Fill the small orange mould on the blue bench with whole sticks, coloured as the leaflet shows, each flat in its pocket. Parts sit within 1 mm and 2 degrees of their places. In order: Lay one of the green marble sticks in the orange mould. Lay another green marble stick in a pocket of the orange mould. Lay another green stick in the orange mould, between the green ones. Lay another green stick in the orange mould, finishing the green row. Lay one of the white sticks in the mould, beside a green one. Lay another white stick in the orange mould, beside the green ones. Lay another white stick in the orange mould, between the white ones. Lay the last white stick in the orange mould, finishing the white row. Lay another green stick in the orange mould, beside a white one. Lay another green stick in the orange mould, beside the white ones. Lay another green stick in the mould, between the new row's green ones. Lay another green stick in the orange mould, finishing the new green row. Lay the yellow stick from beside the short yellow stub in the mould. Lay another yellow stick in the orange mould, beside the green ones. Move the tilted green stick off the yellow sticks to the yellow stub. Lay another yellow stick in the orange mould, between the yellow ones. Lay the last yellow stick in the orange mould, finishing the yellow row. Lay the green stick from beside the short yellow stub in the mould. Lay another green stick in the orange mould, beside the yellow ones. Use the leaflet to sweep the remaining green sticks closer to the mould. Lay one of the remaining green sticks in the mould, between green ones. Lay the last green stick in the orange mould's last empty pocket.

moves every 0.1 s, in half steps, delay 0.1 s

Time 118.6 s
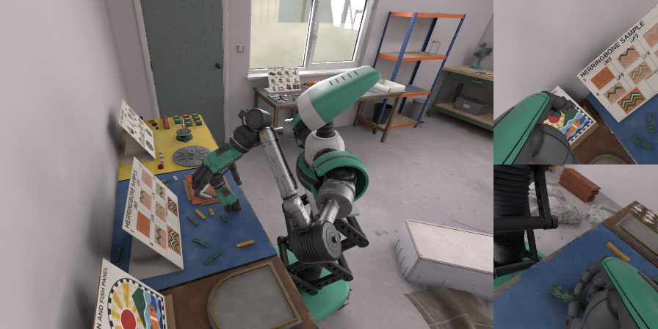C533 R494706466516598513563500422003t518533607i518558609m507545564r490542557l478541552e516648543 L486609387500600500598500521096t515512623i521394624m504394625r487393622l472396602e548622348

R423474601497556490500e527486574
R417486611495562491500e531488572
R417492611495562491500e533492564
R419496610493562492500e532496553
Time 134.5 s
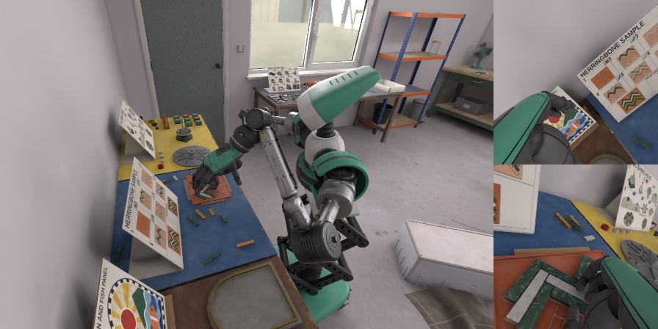C533 R458709507480597487410487542011t517528607i517566607m506543574r490540566l478539560e529636572 L486609387500600500598500521096t515512623i521394624m504394625r487393622l472396602e548623348

R511500496
hold
hold
hold
R498476492500496500500
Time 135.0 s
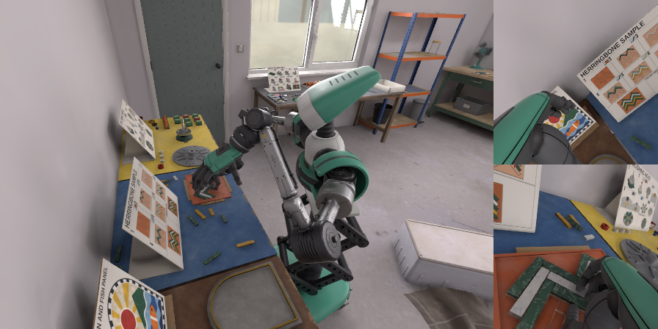C533 R460709506480597487410487542011t518528607i517566607m506543574r490540566l478539560e530636573 L486609387500600500598500521096t515512623i521394624m504394625r487393622l472396602e548623348

R493454483499488498500
R479452457498466496500
R467468431499446494500e481474483
R459484417499436494500e472478470
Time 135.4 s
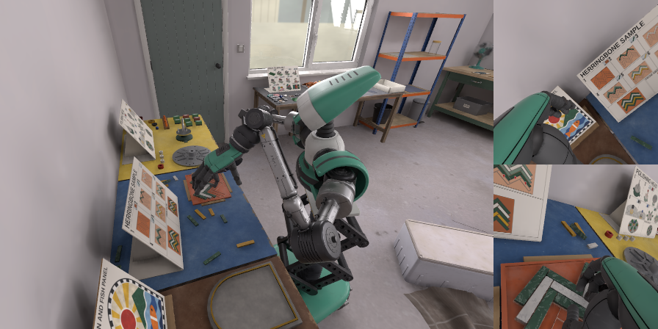C533 R458703502483597484406489532011t518529607i517566607m506543574r490540566l478539560e529633573 L486609387500600500598500521096t515512623i521394624m504394625r487393622l472396602e548623348

R457494414498436492500e466480459
R459500413500434491500e459482447
R460500415501434493500e455482435
R460500419502438495500
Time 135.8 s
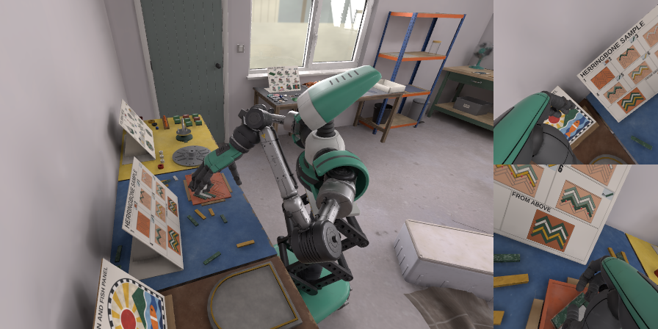C533 R450701484498598479401495487011t518528607i517566607m506543574r490540566l478539560e522629564 L486609387500600500598500521096t515512623i521394624m504394625r487393622l472396602e549622348

R459498422500442496500
R463500429501448497500
R470504437501454497500
R479510454501466497500
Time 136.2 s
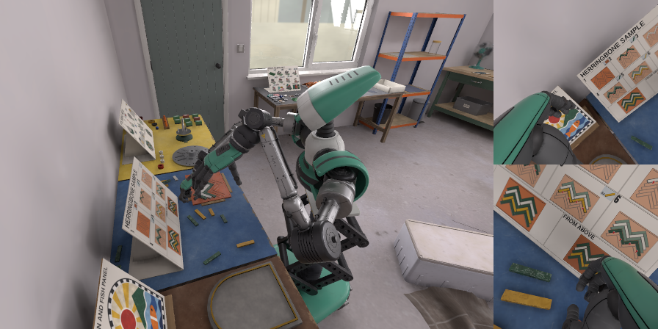C533 R443701468510598482415499448011t518529607i517566607m506543574r490540566l478539560e514629549 L486609387500600500598500521096t515512623i521394624m504394625r487393622l472396602e548622348

R488514470499478498500
R494512485500490500500
hold
hold
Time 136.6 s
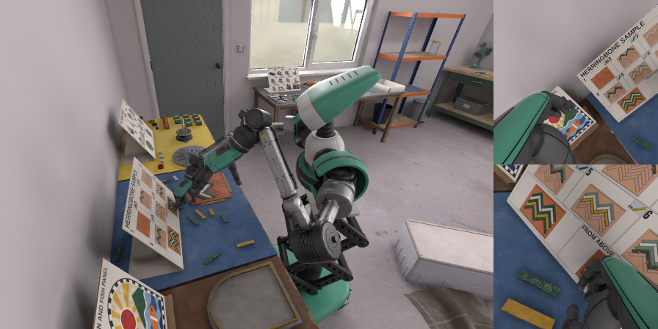C533 R440704461515598484425501434011t518529607i517566607m506543574r490540566l478539560e512636539 L486609387500600500598500521096t515512623i521394624m504394625r487393622l472396602e548623348

R517506477
R532514450
R537520439
R533522448e495496475
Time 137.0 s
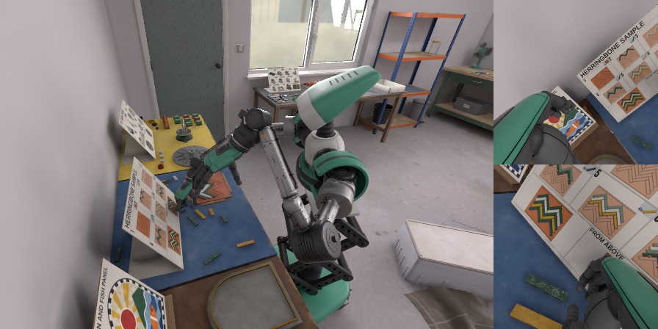C533 R444706455514598485425500434011t518529607i517566607m506543574r490540566l478539560e511636536 L486609387500600500598500521096t515512623i521394624m504394625r487393622l472396602e548623348

R524520464
R513518482
R506516494
R502512499
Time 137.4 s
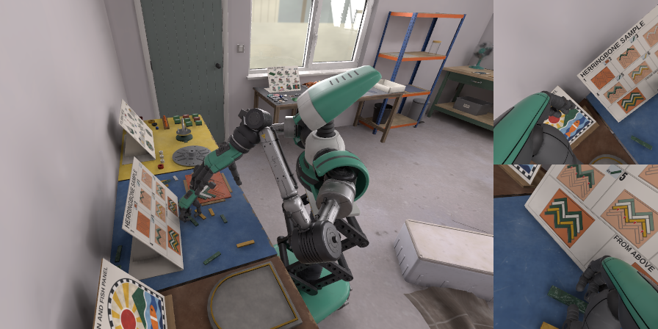C533 R448710449514598485425500434011t518529607i517566607m506543574r490540566l478539560e511636533 L486609387500600500598500521096t515512623i521394624m504394625r487393622l472396602e549622348

hold
hold
hold
hold
Rt500503500i500498500
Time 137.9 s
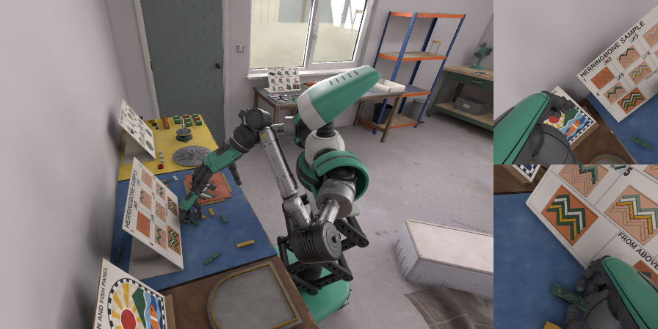C533 R448711448514598485425500434011t518529607i517566607m506543574r490540566l478539560e511637533 L486609387500600500598500521096t515512623i521394624m504394625r487393622l472396602e549622348

R500498500t500505500i501495500
hold
Ri501495500
Ri500495500
Rt500501500i500495500
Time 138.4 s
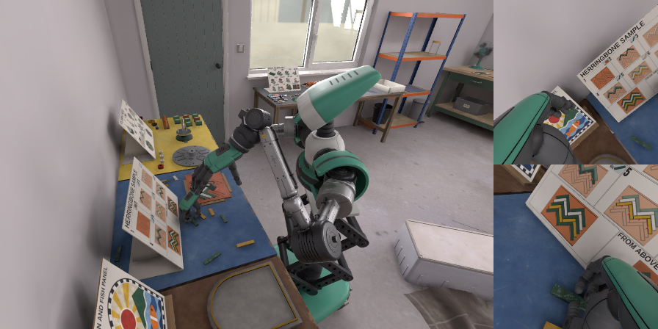C533 R448711448514598485425500434004t518533607i518561608m506543574r490540566l478539560e511637533 L486609387500600500598500521096t515512623i521394624m504394625r487393622l472396602e549622348

Rt500498500i500499500
Rt500501498i500498498m500500499r500500499l501500499
Rt500504497i501497497m500500497r500500497l501500497
Rt500506497i501494497
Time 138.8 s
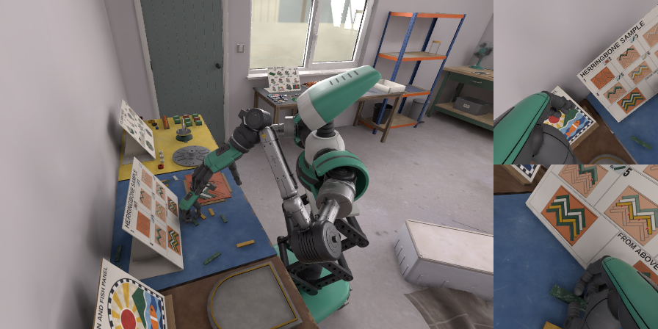C533 R448711448514598485425500434003t518532606i518558607m506543573r490540565l479539559e511637533 L486609387500600500598500521096t515512623i521394624m504394625r487393622l472396602e549622348

Rm500500497r500500497l501500497
Rm500500497r500500497l501501497
Rm500500497
Rm500500497r500500497l500500498
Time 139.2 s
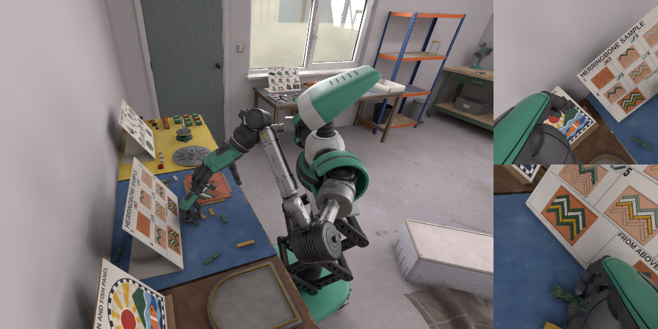C533 R448711448514598485425500434003t518533606i518559608m506543570r490540562l479539556e511637533 L486609387500600500598500521096t515512623i521394624m504394625r487393622l472396602e549622348

Rm500500497r500501497l500500498
R500498500
R500492500m500500497r500501498l500501498
R501482502
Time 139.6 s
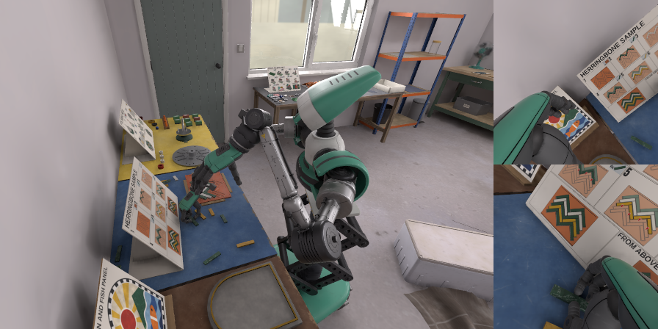C533 R448711448514598485425500434003t518533607i518559608m506543566r490541558l479540553e511637533 L486609387500600500598500521096t515512623i521394624m504394625r487393622l472396602e549622348

R500468509501502502500m500501498r500501498l500501499
R501456522501508502500
R505458559499522503500e508446560
R507466596498538505500m500501499r500501499l500501499e518440586
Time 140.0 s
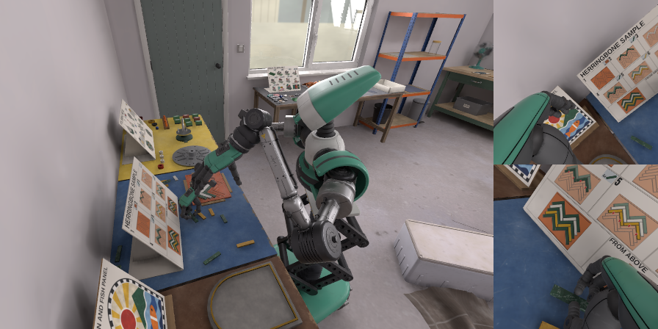C533 R448705450513598485423500436003t518533607i518559608m506544563r490542557l478541551e511633536 L486609387500600500598500521096t515512623i521394624m504394625r487393622l472396602e549622348

R510480618498546505500e530450596
R512490621500548504500e536474590
R509494620500548504500e543488586
R509498620503548505500e546500580
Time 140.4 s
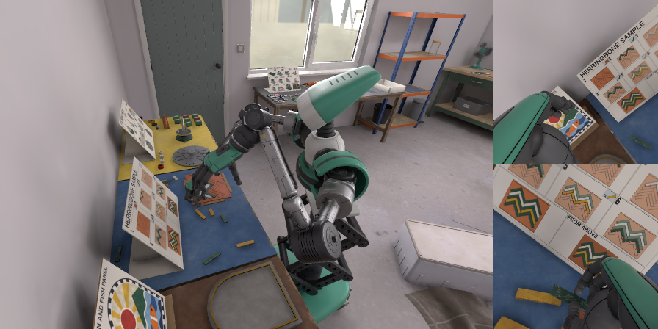C533 R449700472504598481408496461004t518533607i518559608m506545563r490543556l478542551e517623555 L486609387500600500598500521096t515512623i521394624m504394625r487393622l472396602e548623348

R509496620503548505500e548502572
R509496620503548505500e549504564
R507498621505548504500e546506555
R507500621504550503500e548506551
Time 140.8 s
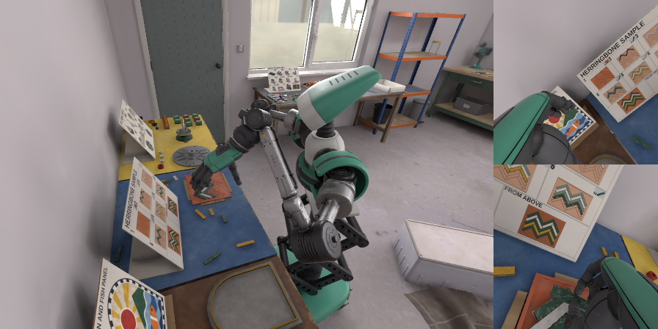C533 R451700496493598483400492494004t518533607i518559608m506545563r490543556l478542551e527623570 L486609387500600501598500521096t515512623i521394624m504394625r487393622l472396602e548622348

R507500621504550503500e547506545
R507502617505548504500e540504535
R507514601505540502500
R504520578505532502500
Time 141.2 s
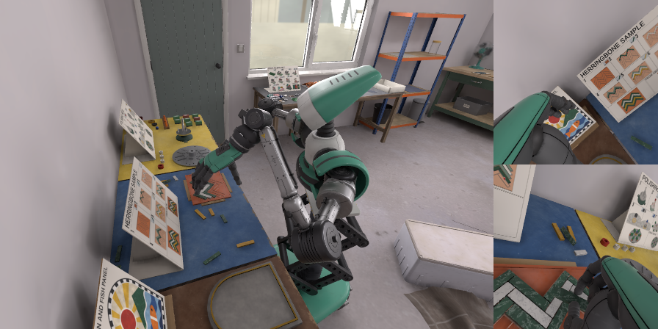C533 R452700521485598488405489528004t518533607i518559608m506545563r490543556l478542551e536625580 L486609387500600500598500521096t515512623i521394624m504394625r487393622l472396602e549622348

R503526546504520500500
R502526520
R500518504
hold
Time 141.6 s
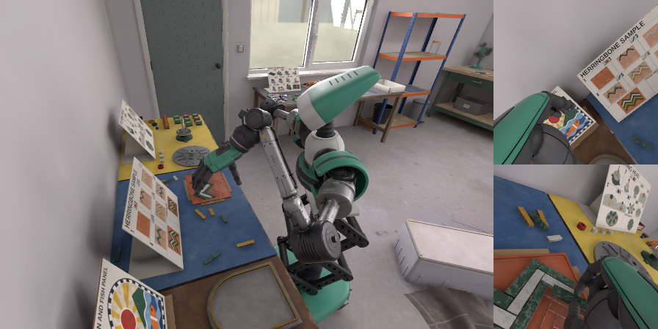C533 R453704532483598493410488542004t518533607i518559608m506545563r490543556l478542551e539627582 L486609387500600500598500521096t515512623i521394624m504394625r487393622l472396602e548623348

hold
hold
R496504500498500501500
R492510502
R492512502
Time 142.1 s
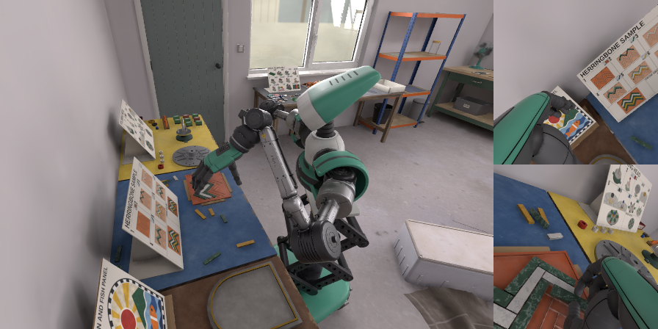C533 R452706532483598493410488542004t518533607i518559608m506545563r490543556l478542551e538628581 L486609387500600500598500521096t515512623i521394624m504394625r487393622l472396602e548623348

R494510501
R496508500
R496508502
R499506498498500501500
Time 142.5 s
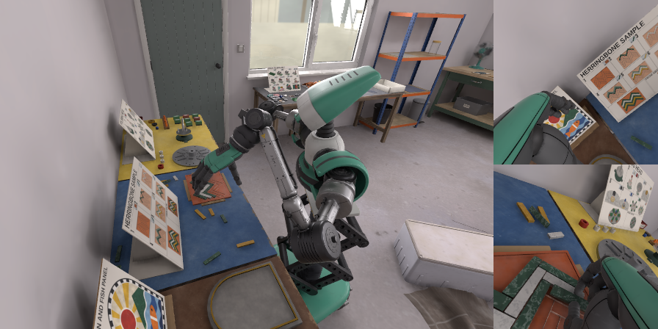C533 R451708533483598492410488542004t518533607i518559608m506545563r490543556l478542551e537629581 L486609387500600500598500521096t515512623i521394624m504394625r487393622l472396602e548623348

R501504497496500502500
R502502495496500502500
R502502495496500502500
hold
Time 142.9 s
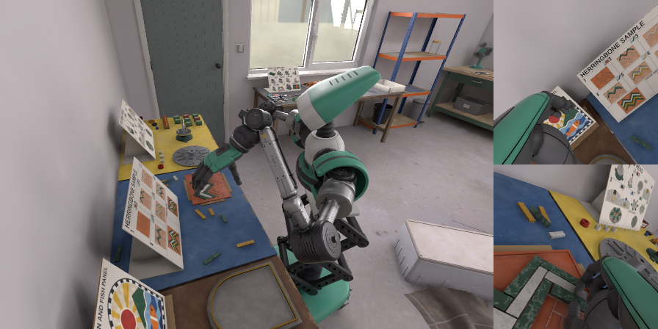C533 R450709532482598490410488542004t518533607i518559608m506545563r490543556l478542551e537629581 L486609387500600500598500521096t515512623i521394624m504394625r487393622l472396602e548623348

hold
hold
hold
Rt500504498i501495498
Rt500501499i500498499
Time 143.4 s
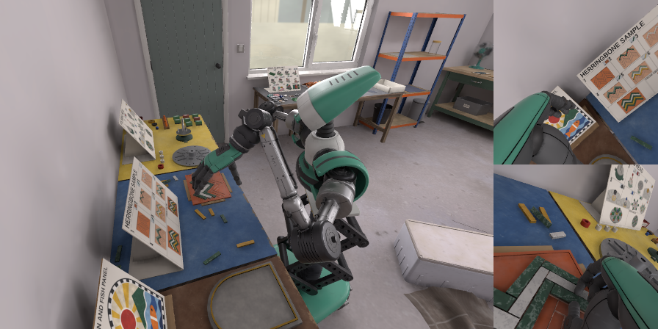C533 R450709532482598490410488542004t518533607i518559608m506545563r490543556l478542551e537630581 L486609387500600500598500521096t515512623i521394624m504394625r487393622l472396602e548623348

Rt500499500i500501500
Rt500498500
Rt500497500i500502500
Rt500497500i500503500
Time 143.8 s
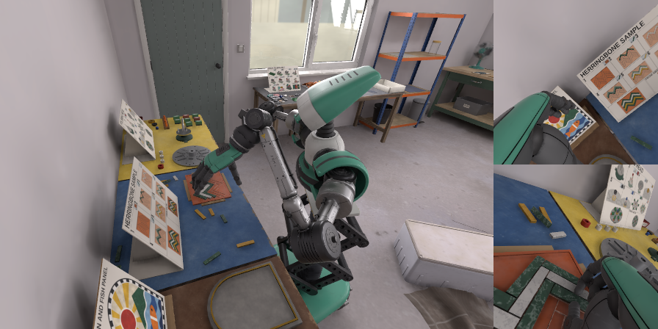C533 R451709532482598490410488542005t518532606i518559608m506545563r490543556l478542551e537630581 L486609387500600500598500521096t515512623i521394624m504394625r487393622l472396602e548623348

Rt500497500i499504500
Ri499504500m500499505r500500503l500499504
Rm500498507r500499504l500499503
Rm500499508r500498507l501498506
